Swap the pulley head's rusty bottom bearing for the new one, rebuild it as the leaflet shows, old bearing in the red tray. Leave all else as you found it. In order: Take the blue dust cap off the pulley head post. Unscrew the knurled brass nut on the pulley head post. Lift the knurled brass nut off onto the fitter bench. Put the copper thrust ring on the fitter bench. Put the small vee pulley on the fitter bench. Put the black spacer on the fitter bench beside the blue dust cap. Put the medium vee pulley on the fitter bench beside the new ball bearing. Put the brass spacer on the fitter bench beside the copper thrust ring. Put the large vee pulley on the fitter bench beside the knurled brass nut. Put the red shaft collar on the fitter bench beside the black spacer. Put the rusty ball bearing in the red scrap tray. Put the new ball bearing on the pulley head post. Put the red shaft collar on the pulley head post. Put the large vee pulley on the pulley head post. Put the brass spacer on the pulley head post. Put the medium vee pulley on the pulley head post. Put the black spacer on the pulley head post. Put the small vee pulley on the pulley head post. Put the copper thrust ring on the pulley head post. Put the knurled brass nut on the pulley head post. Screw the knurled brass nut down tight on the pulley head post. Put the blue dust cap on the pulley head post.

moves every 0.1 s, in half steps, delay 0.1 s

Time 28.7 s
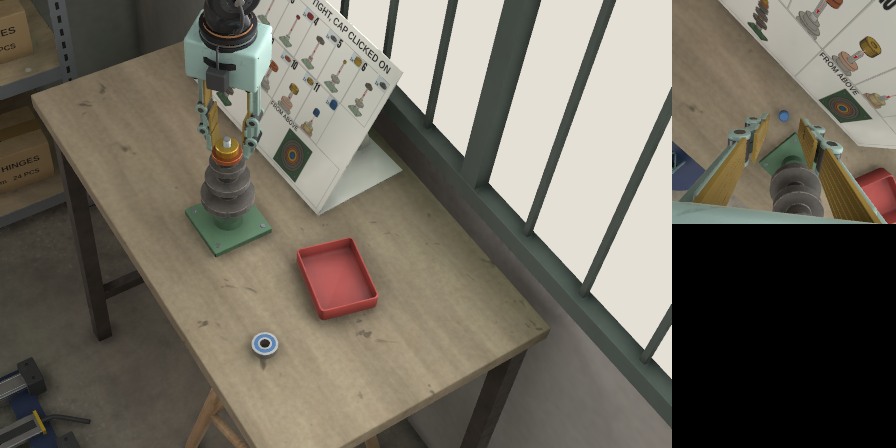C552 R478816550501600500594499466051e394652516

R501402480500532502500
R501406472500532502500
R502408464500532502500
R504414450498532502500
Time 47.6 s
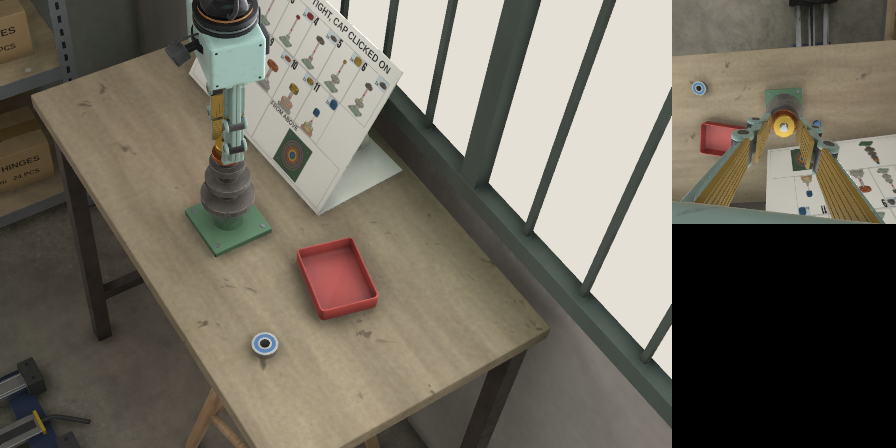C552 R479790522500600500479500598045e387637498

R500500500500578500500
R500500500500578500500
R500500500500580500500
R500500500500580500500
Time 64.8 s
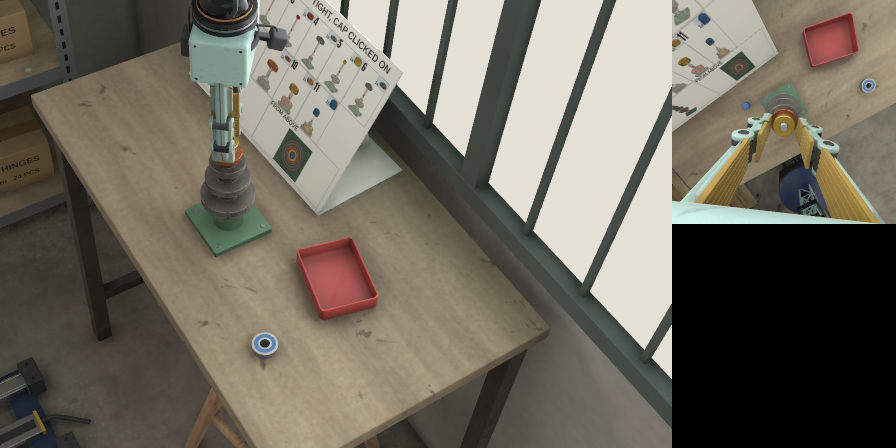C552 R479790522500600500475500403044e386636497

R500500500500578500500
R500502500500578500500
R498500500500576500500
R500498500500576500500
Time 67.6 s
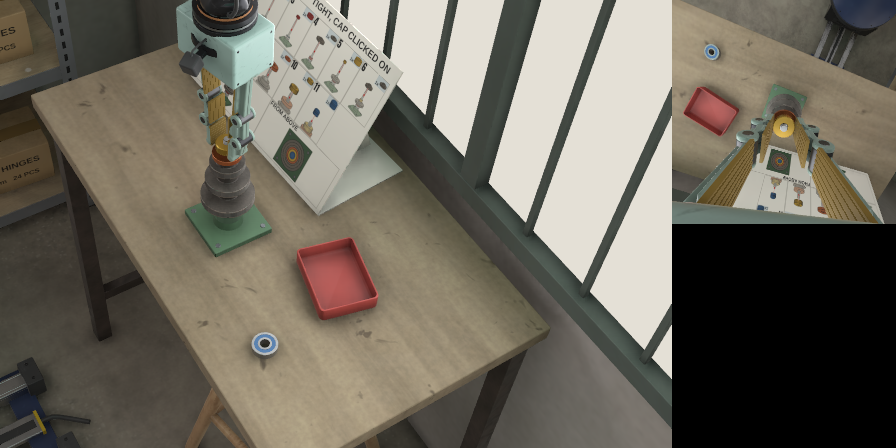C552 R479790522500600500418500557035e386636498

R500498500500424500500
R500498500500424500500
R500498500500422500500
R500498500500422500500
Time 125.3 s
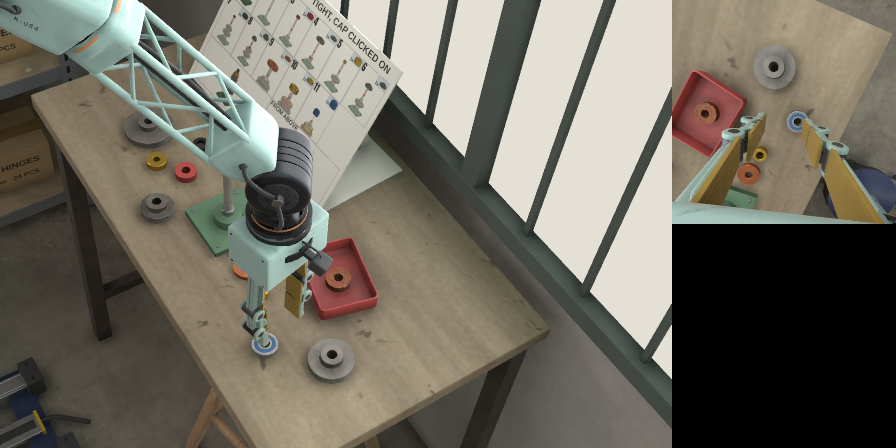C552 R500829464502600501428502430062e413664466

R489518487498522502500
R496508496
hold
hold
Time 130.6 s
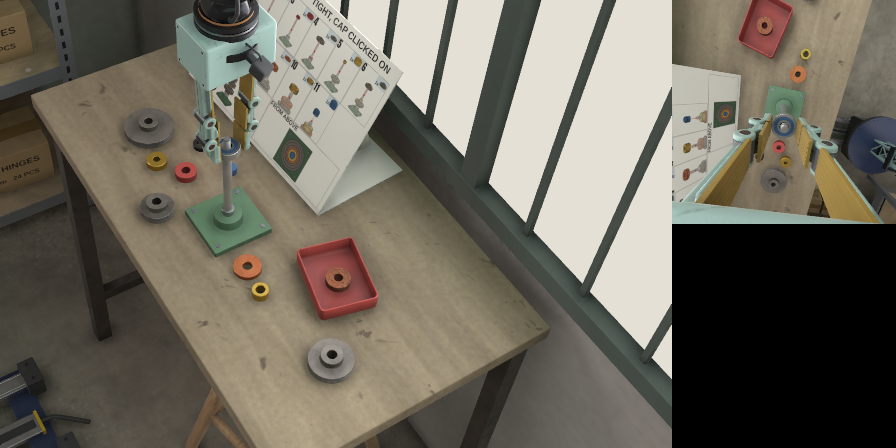C552 R479796522499600500420499440041e390640498

R500604500
R500602500
R500588500
R500568500
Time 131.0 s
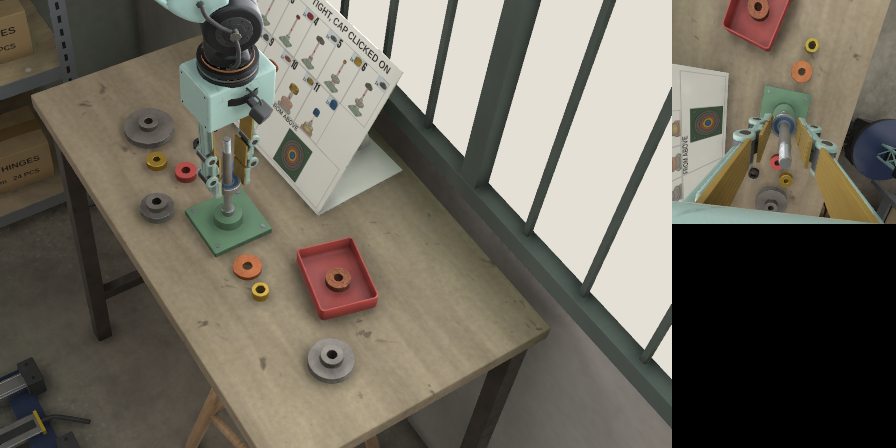C552 R479818522500600500420500440041e399651501

R500542500
R500520500
R500506500
R500502500
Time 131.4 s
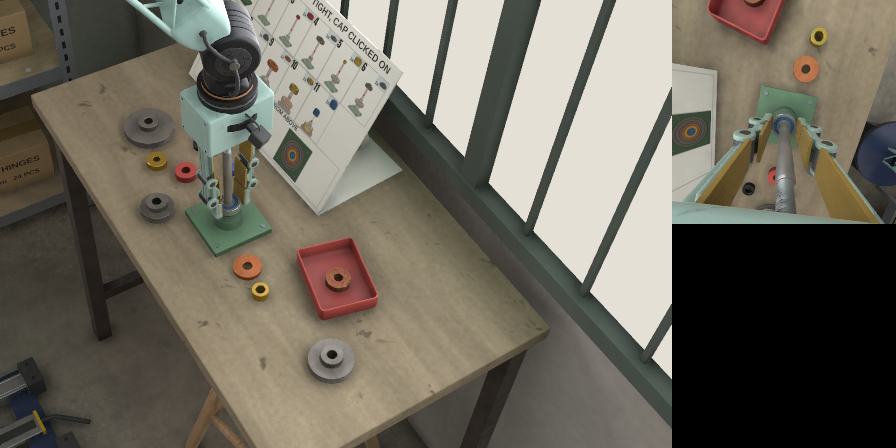C552 R479826522500600500420500440041e402655502

hold
hold
R500500500500500500516
hold
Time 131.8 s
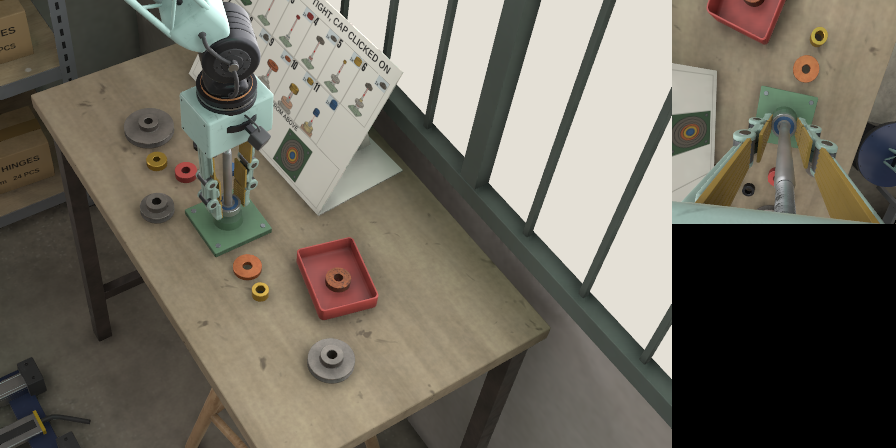C552 R479826522500600500420500440041e402655502

hold
hold
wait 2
R500498500
R500486500
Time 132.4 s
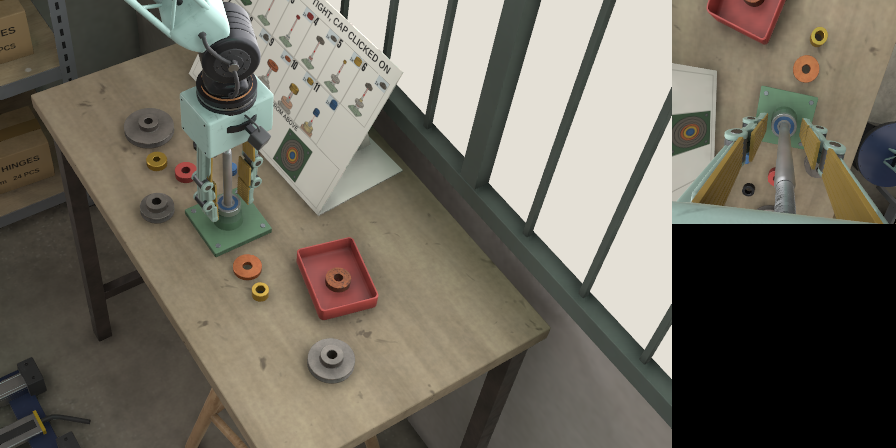C552 R479826522500600500420500440057e402655502

R496474504500500500503
R481476523
R466490545
R451508564
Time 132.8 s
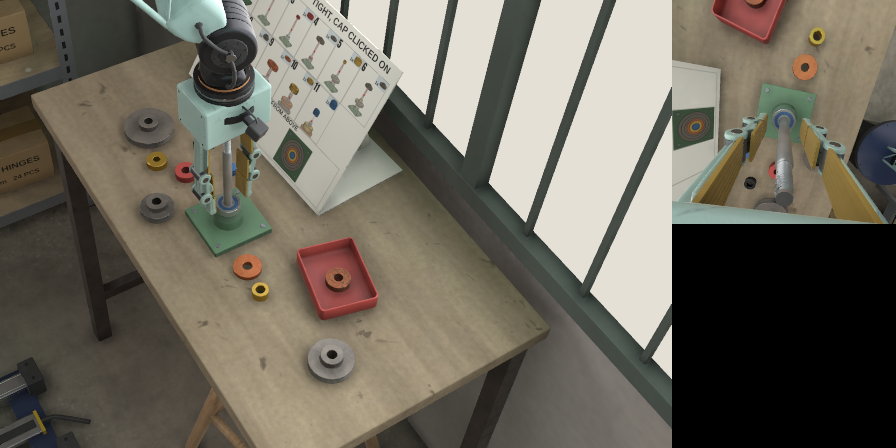C552 R476822526500600500420500440059e398651504

R441522578
R438532581
R443536574
R458532552
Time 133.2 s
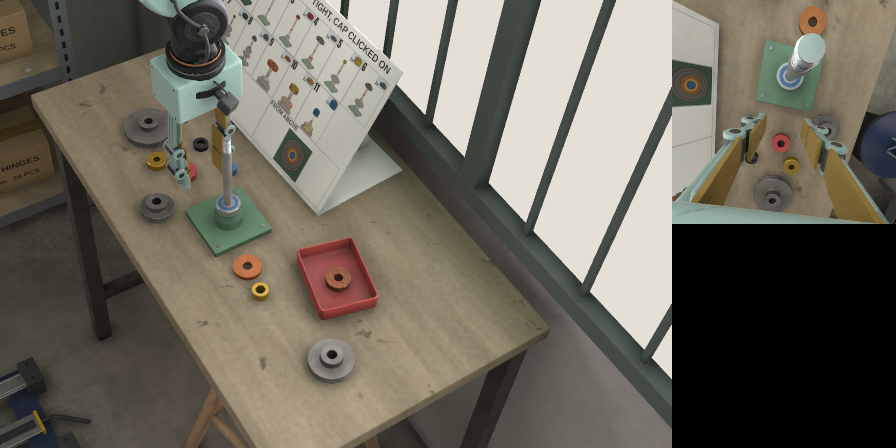C552 R463827542500600499420500440060e394651517

R477526533
R489514514
hold
hold
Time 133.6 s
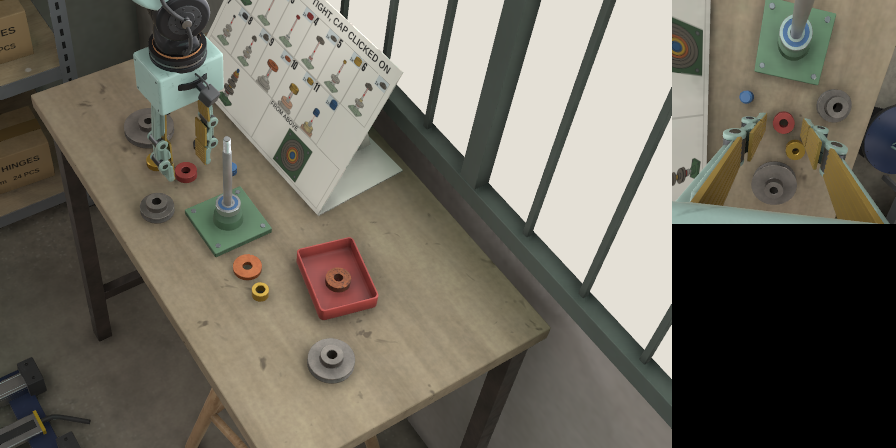C552 R459832549500600499420500440060e394653520

hold
R502510500
R502520498
R500524500
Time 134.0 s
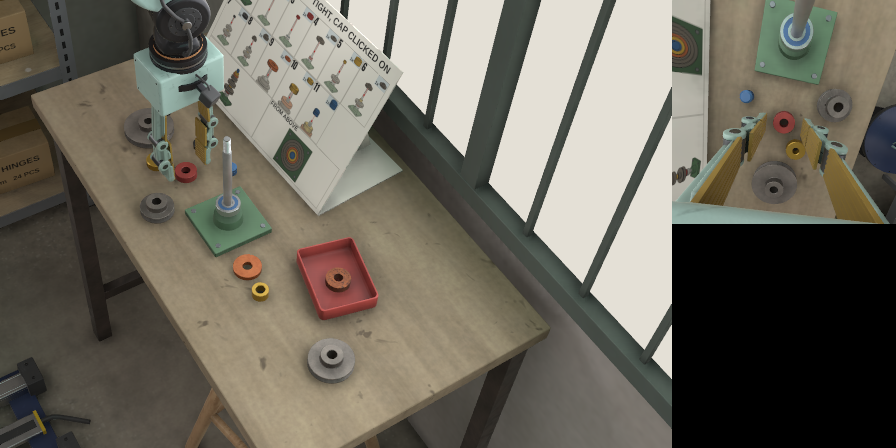C552 R459833548500600500420500440060e394653520

R500520500
R500510500
hold
hold
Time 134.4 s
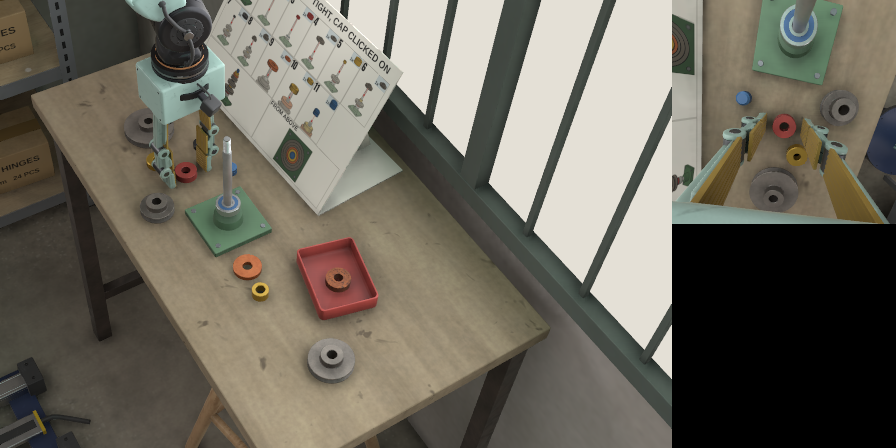C552 R459837548500600500420500440060e396656521

R500500500500500500460
R500502500500500500460
R500500500500500500460
R500500500500500500460
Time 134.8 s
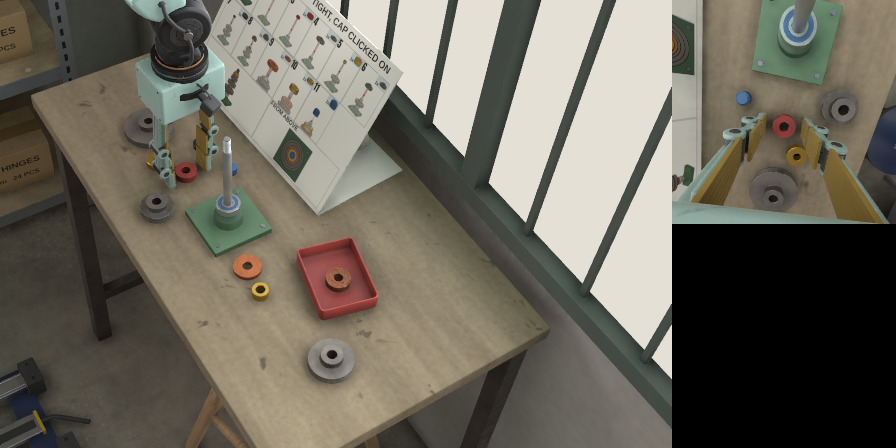C552 R459837548500600500420500440054e396656521

R500500500500500500460
R500500500500500500490
R500500500500500500490
R500500500500500500490
R500490500
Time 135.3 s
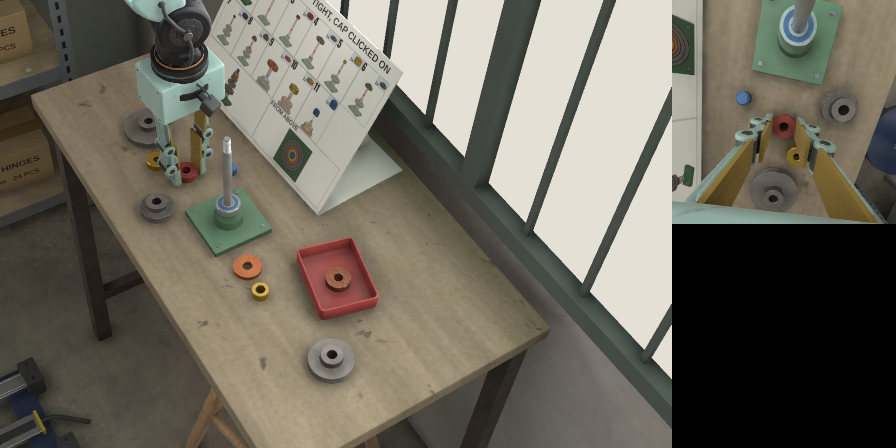C552 R459837548500600500420500440037e396656521

R500474500
R500448500
R502422498
R504404494
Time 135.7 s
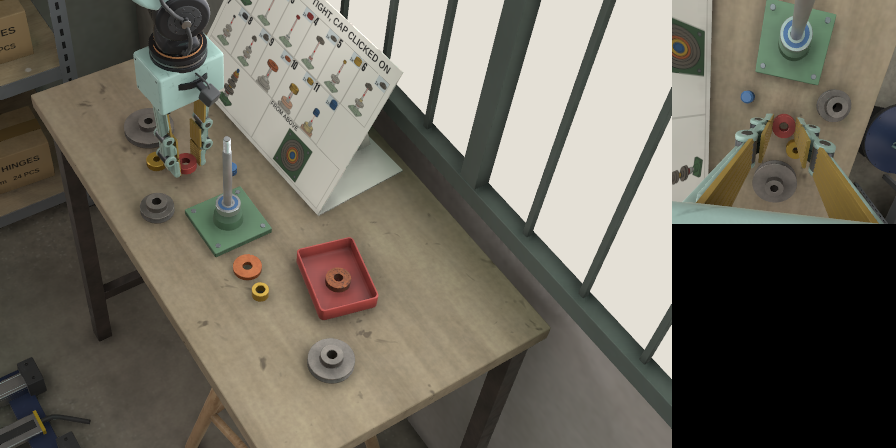C552 R459826548501600500420501440037e391649518

R506398490
R511400486
R515398481
R521402473
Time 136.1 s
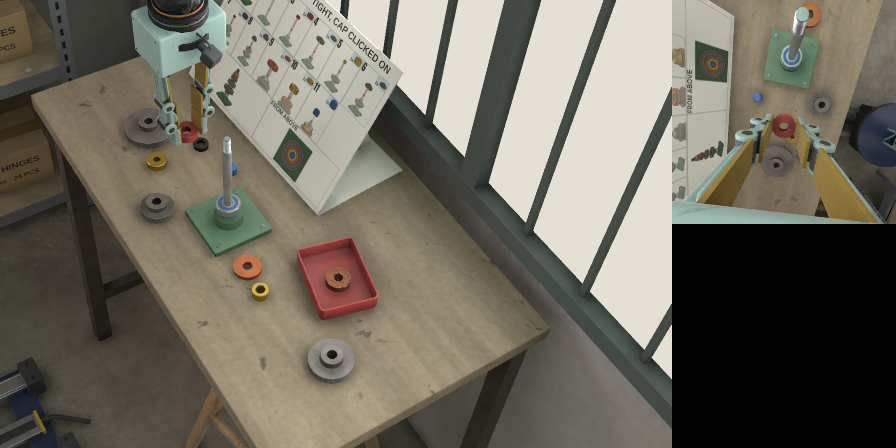C552 R461803545500600500420501440037e382637512

R528406465
R534416455
R542424446
R551442436
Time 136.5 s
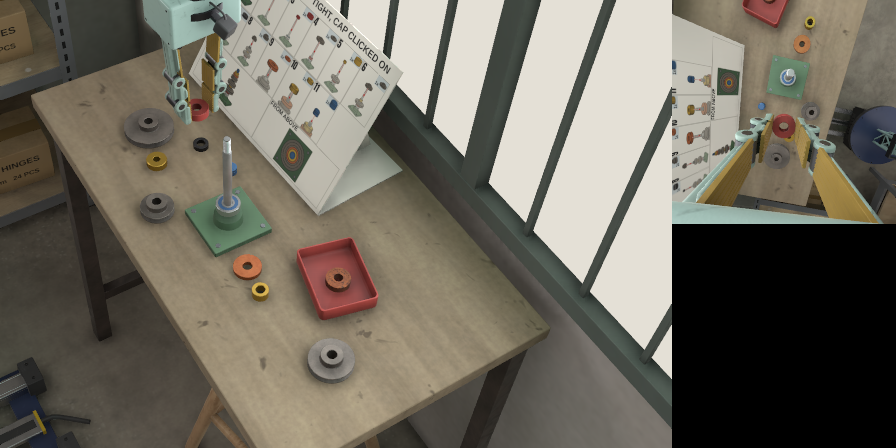C552 R467786537500600501420500440037e378631506

R555466428
R549492436
R532514457
R517520481
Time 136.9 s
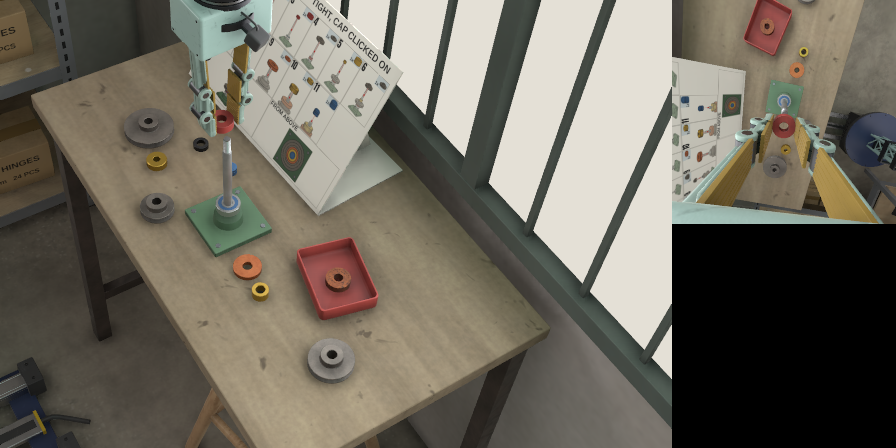C552 R478780524499600501420500440037e382632497

hold
hold
hold
hold
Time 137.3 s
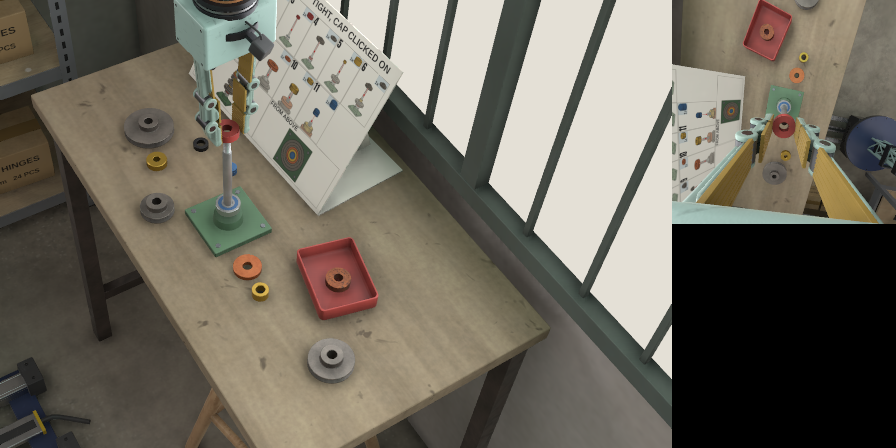C552 R479782522500600500420500440037e383633497

R500508500
R500516498
R500522498
R500524500
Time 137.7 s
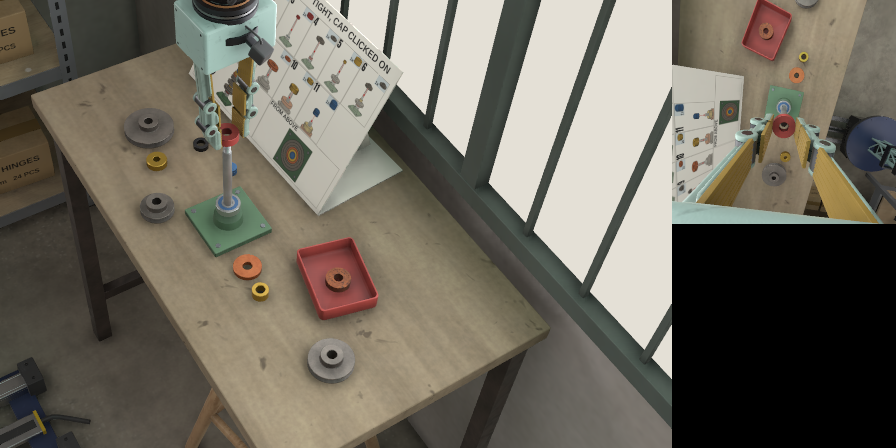C552 R479785522500600500420500440037e385634497

R500538502
R500554500
R500572500500500498500
R500582500
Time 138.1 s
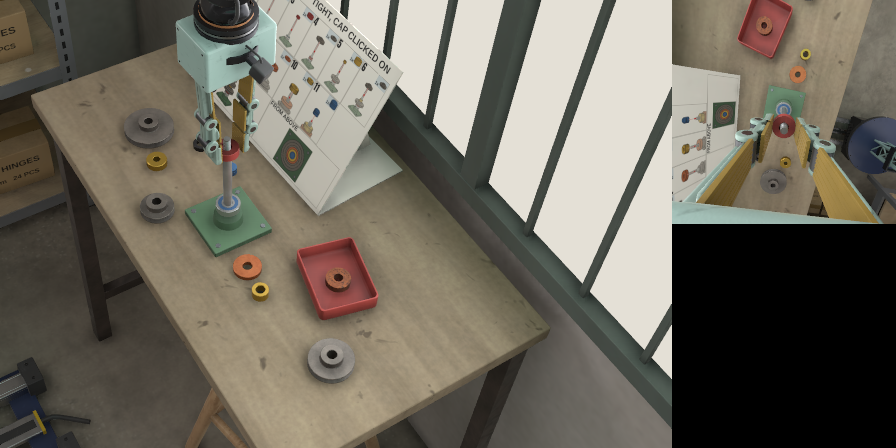C552 R479797522500600500420500440037e389640498

R500594500
R500598500
R500586500
R500566500
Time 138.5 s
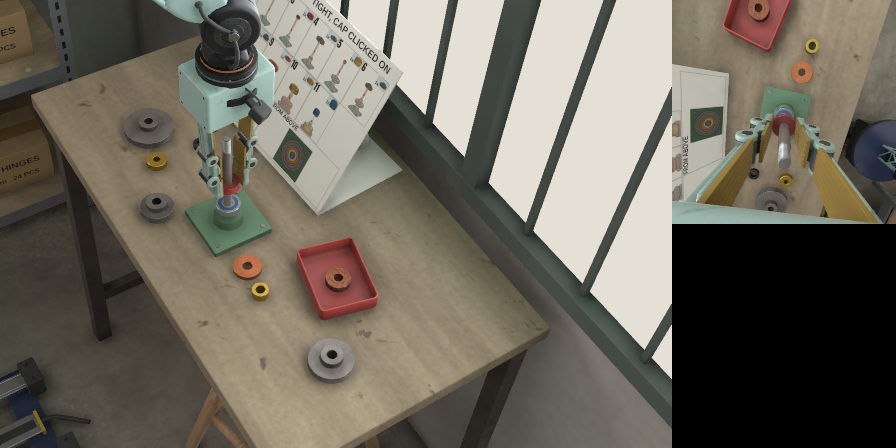C552 R479817522499600500420500440036e398650500

R498538500
R500520500
hold
R500500500
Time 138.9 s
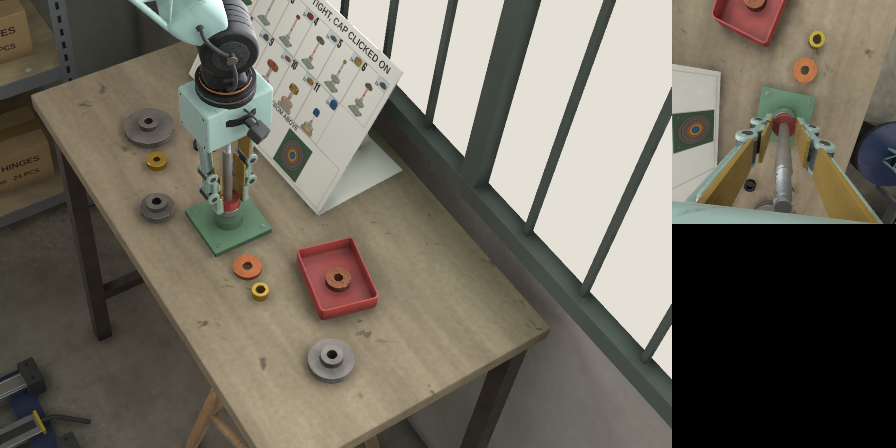C552 R479823522500600500420500440036e400653501

hold
hold
hold
R500500500500500500517
hold
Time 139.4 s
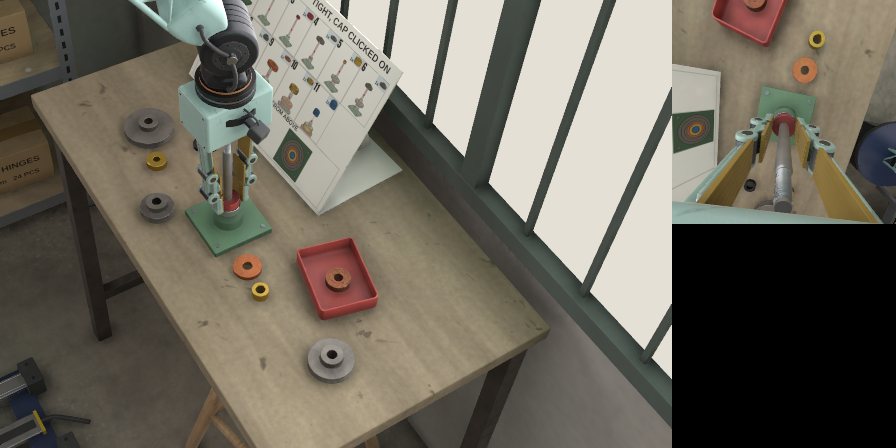C552 R479823522500600500420500440036e400653501

hold
hold
hold
hold
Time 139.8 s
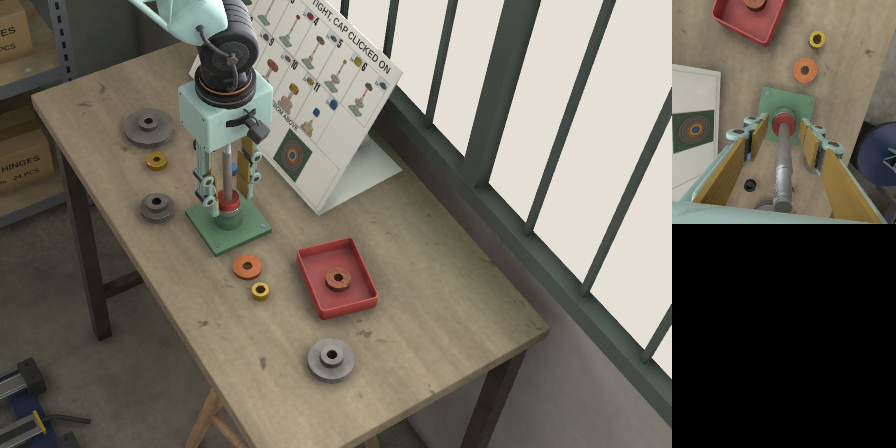C552 R479823522500600500420501440054e400653501

R500496500
R500482500
R496472506
R481470525500500500503
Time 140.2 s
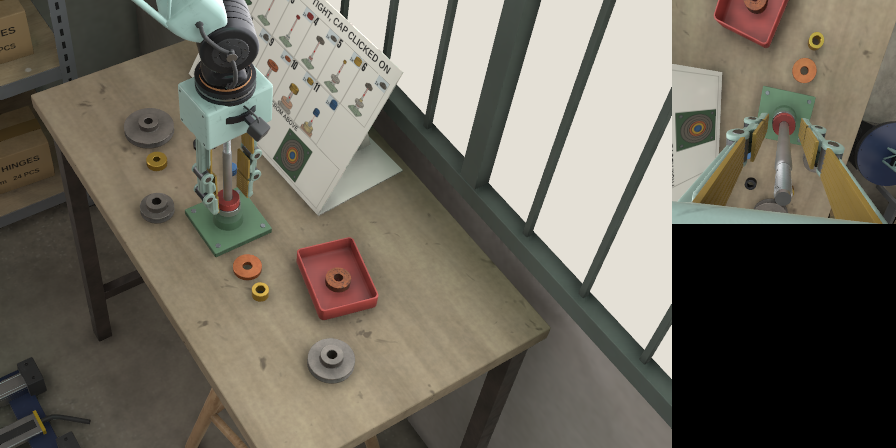C552 R479819523501600500420501440054e399650501

R466480547500500502503
R451492566498500502503
R445502578
R438510581
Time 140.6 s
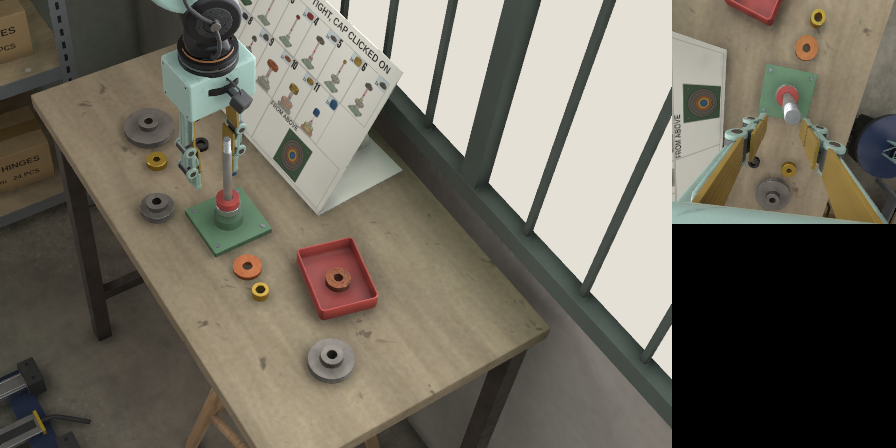C552 R469817536500600500420500440057e392646509

R439514579
R440518582
R440520582
R441524580
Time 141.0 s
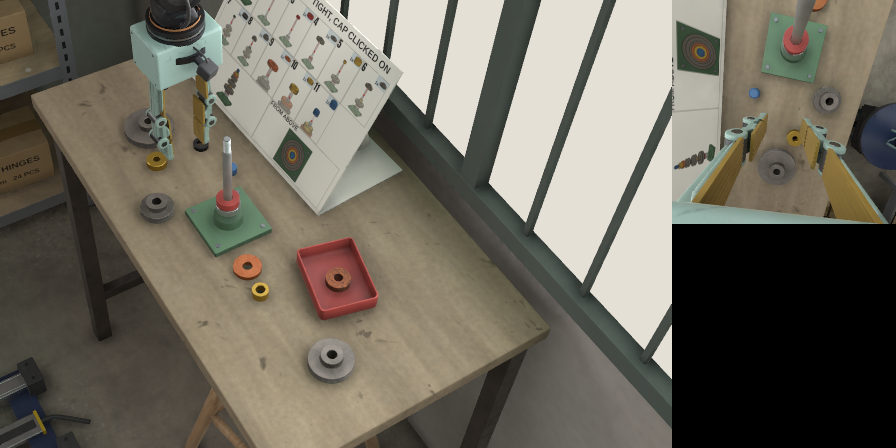C552 R457820552501600499420500440057e388646519

R443524578
R443526576
R449528568
R464524549
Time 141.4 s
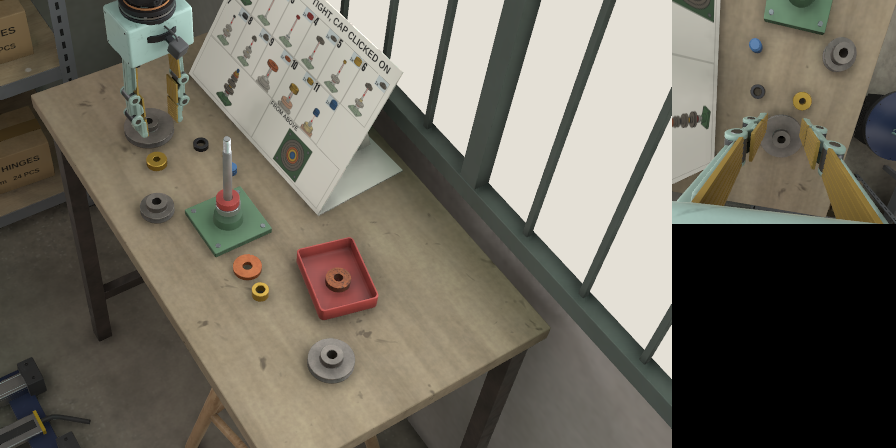C552 R444826569501600499420500440057e383647531

R479516527
R491506512
hold
hold
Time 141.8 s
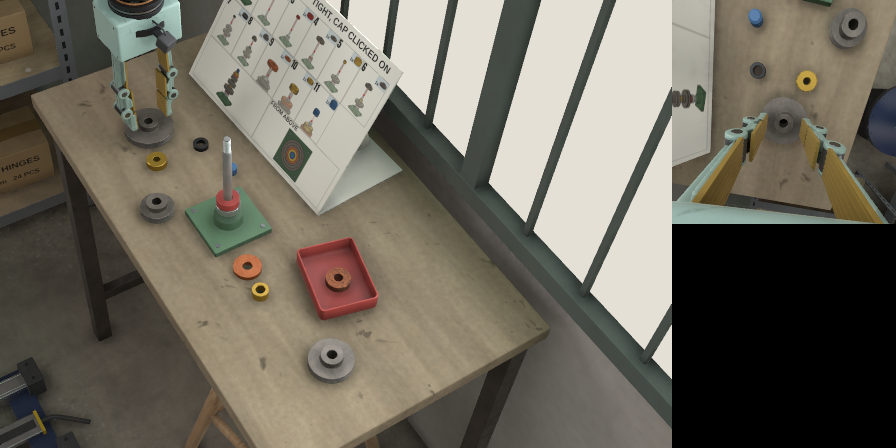C552 R440829574500600499420500440057e381649537

R502500500502500500500
hold
hold
R500508500
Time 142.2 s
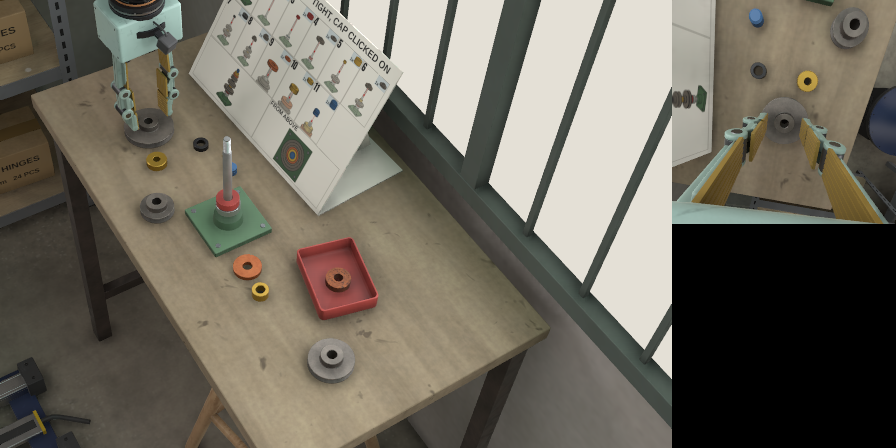C552 R440829574500600500420500440057e381649536

R500518500
R500522500
R498518500
hold
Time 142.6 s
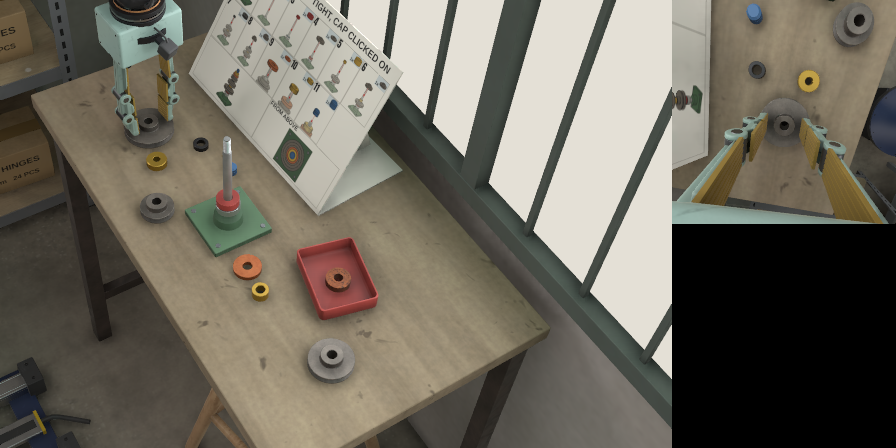C552 R440833574500600500420500440057e383652538

R500502500
hold
R500500500500500500460
R500500500500500500460
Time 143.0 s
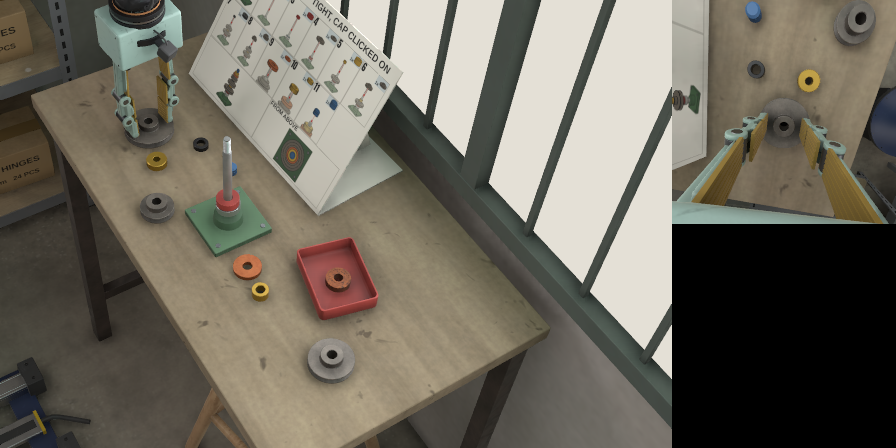C552 R440833574500600500420500440057e383652538

R500500500500500500460
R500500500500500500460
R500500500500500500463
hold
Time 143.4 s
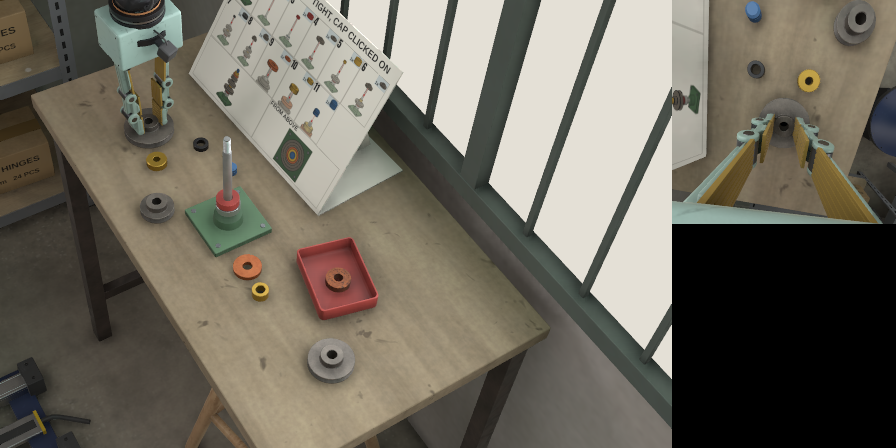C552 R440833574500600500420500440034e383652538

R500492500
R500476500
R504450494
R511422486
R519406475
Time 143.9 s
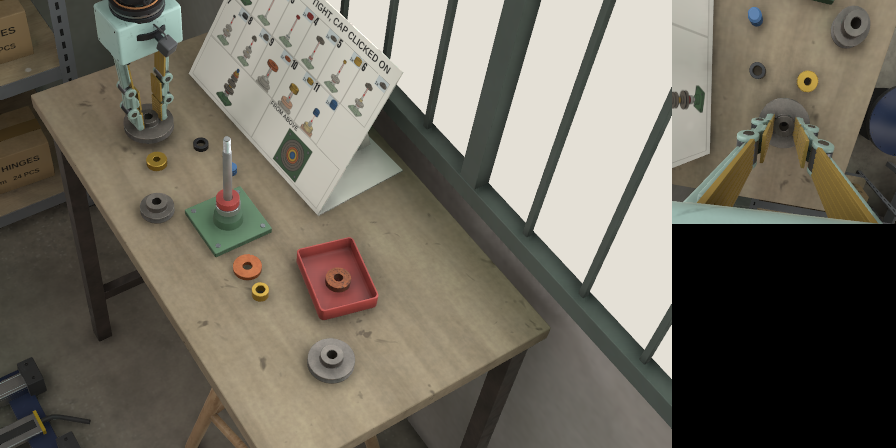C552 R440826573500600500420500440034e380646534

R528404463
R536412455
R538418450
R540424444
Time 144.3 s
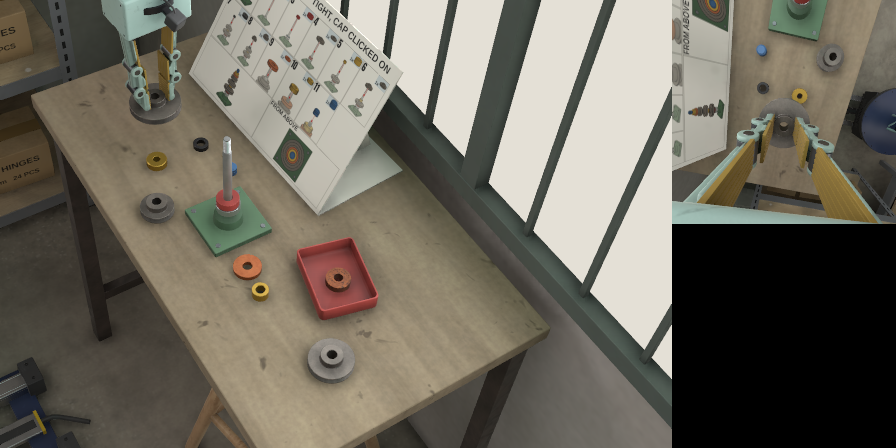C552 R446809566500600500420500440034e376638526

R545426440
R547432436
R549436436
R551440434
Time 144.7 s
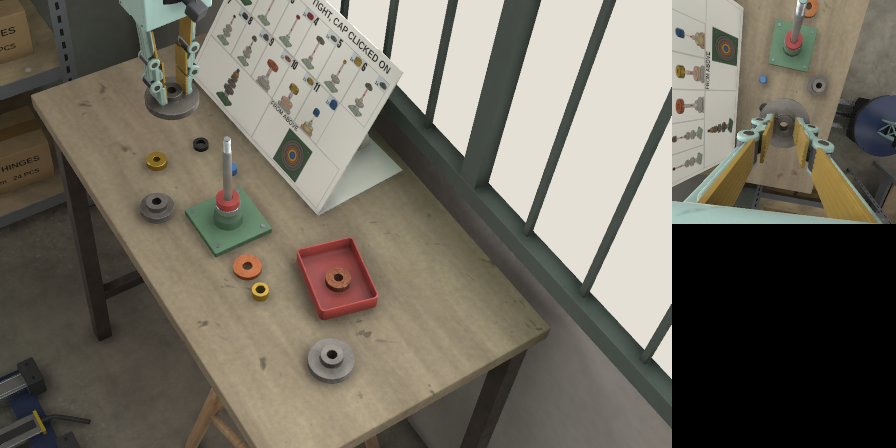C552 R457791552499600501420500440034e375630512

R553442432
R551446430
R553452428
R553464428
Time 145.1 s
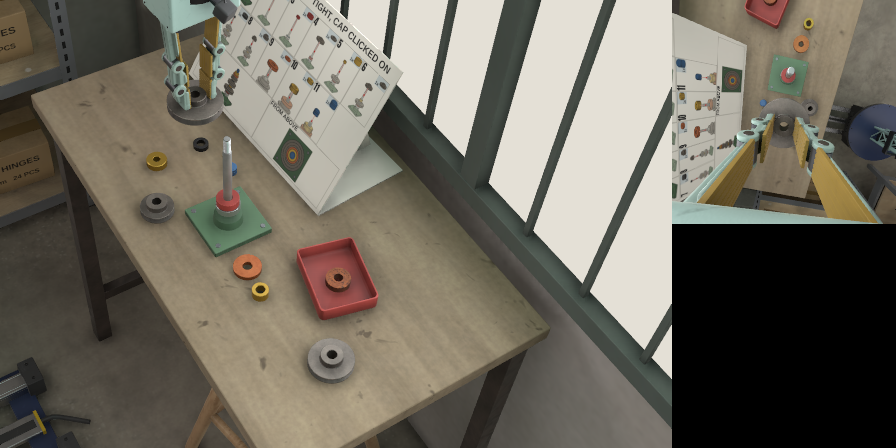C552 R468779536499600501420500440034e377629502

R553478430
R540498446
R523514469
R509516488
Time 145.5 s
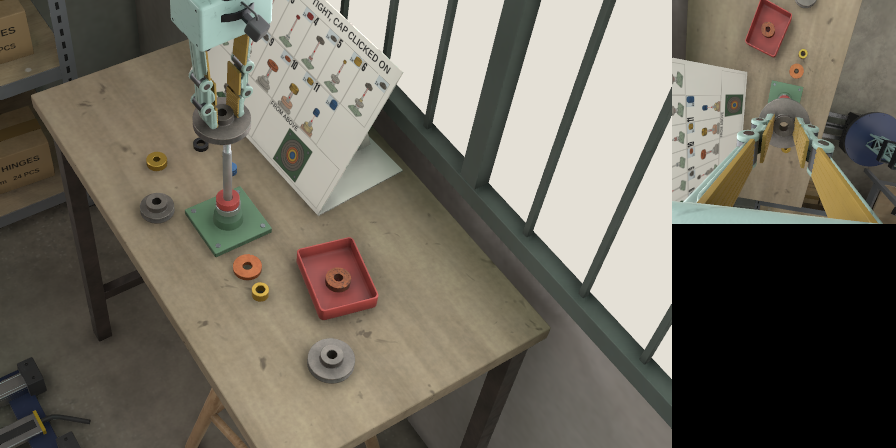C552 R478776523499600501420500440034e382632496

hold
R498498502
hold
hold
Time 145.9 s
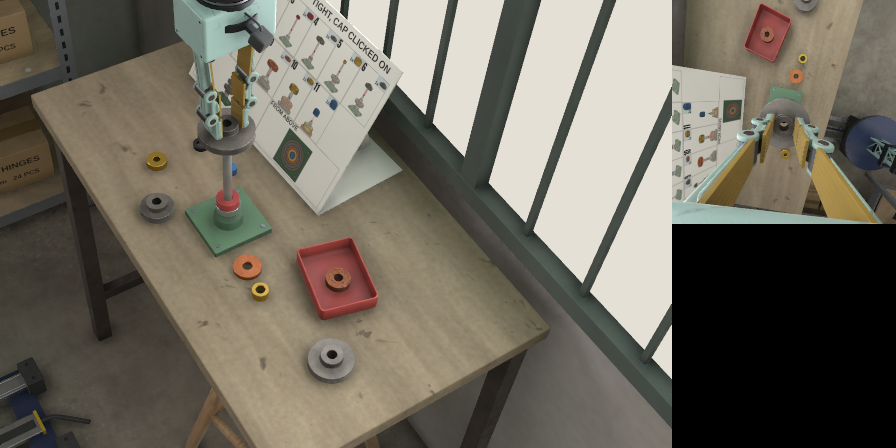C552 R479778522500600500420500440034e382632496

R500504500
R500512500
R498518500
R498520500
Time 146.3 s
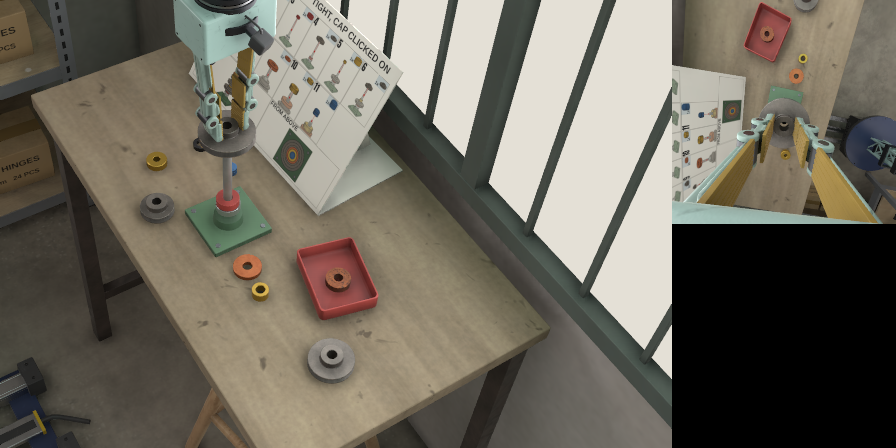C552 R479781522500600500420500440034e383633497

R500530500
R500546500
R500560500
R500570500
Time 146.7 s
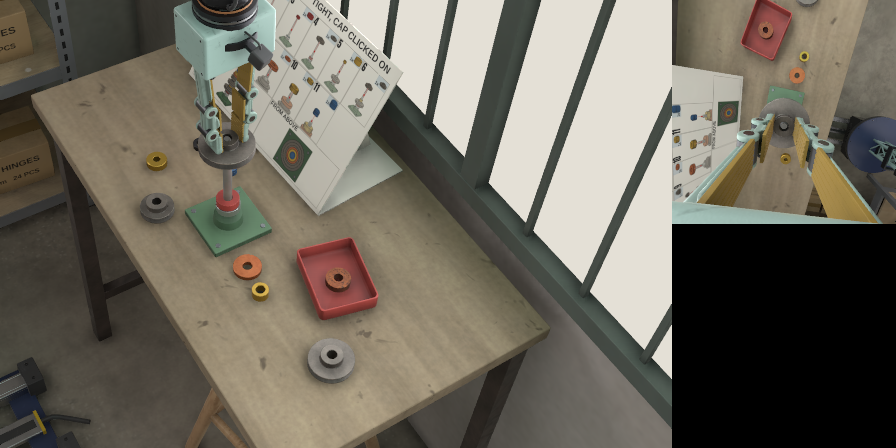C552 R479790522500600500420500440034e387637498

R500582500
R500588500
R500576500
R498556500
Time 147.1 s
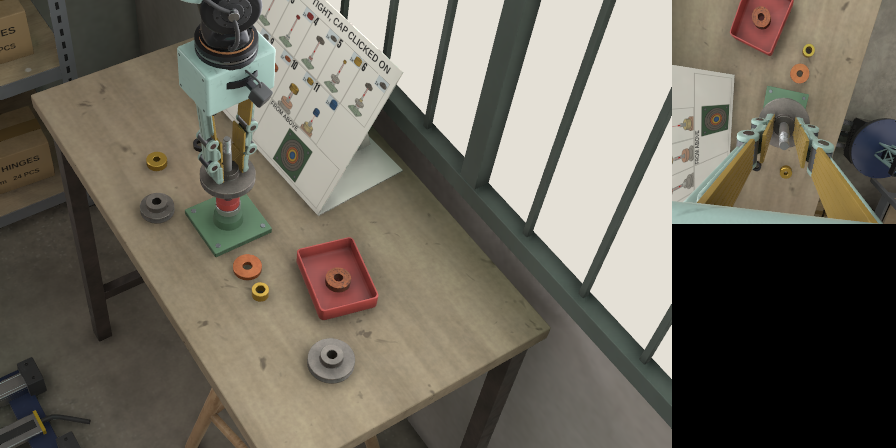C552 R479807522500600500420500440034e394644499

R498530500
R500514500
R500502500
hold
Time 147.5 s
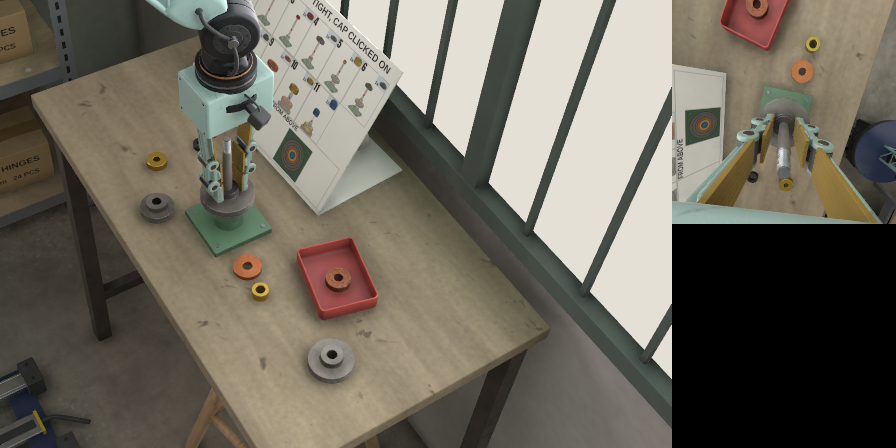C552 R479816522500600500420500440034e397649500

hold
R500500500500500500517
hold
hold
hold
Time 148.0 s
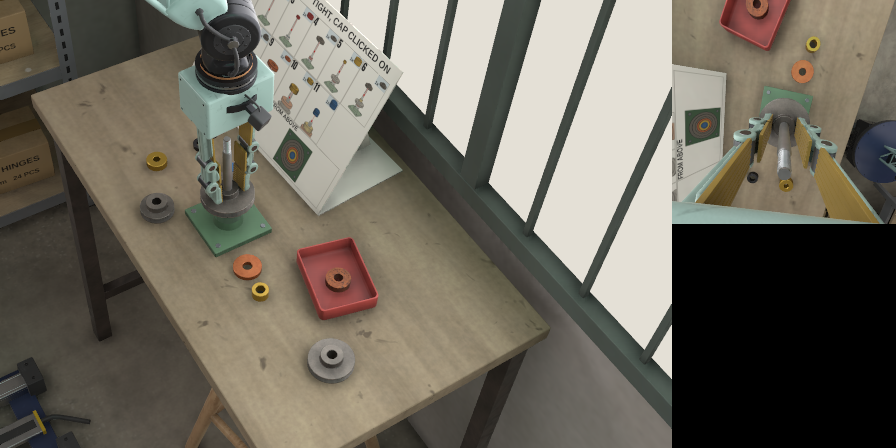C552 R479816522500600500420500440051e397649500

R500498500
R500486500
R502476494
R517476473
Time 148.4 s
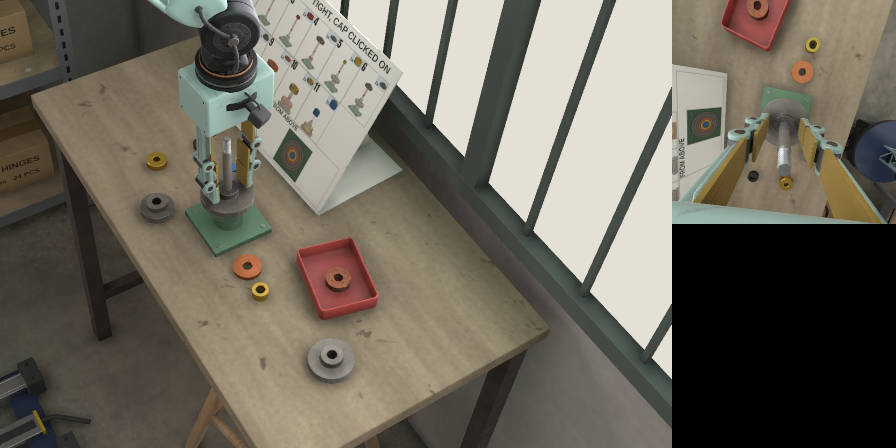C552 R479813522500600500420500440051e396647500

R534488447500500500497
R545506426
R548520414
R542536410
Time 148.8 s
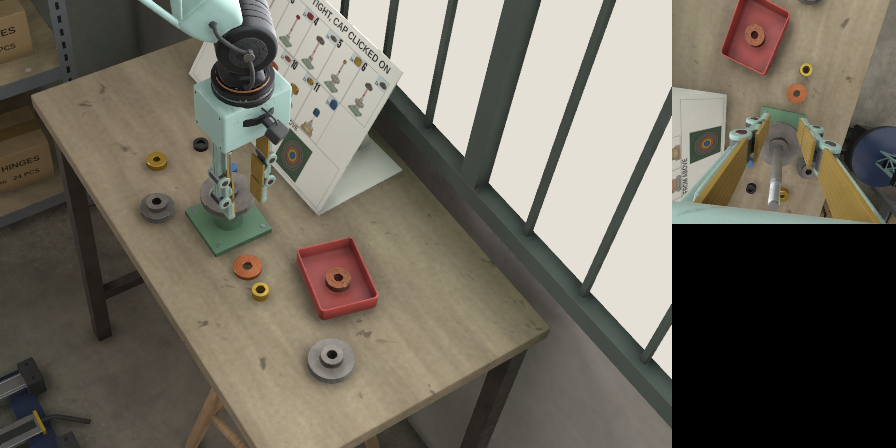C552 R488813507500600500420500440048e401651491

R534550413
R523560419
R515566429
R506556450
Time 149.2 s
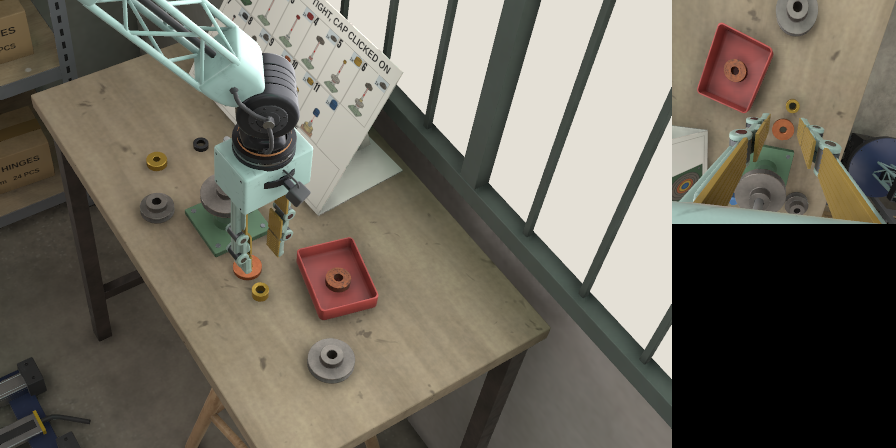C552 R494826489499600501420500440048e410660480

R501542474
R498520492
hold
hold
